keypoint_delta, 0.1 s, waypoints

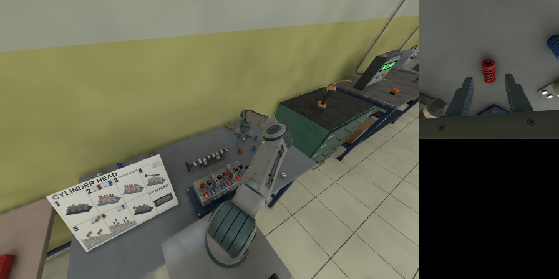R 222 726 675, -9 94 -34, 97 0 -24, 41. Base. Head -29 45. Camera 779, 0 70 71, 100 0 0

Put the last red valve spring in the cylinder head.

R501503506495496490504496488 B500500500
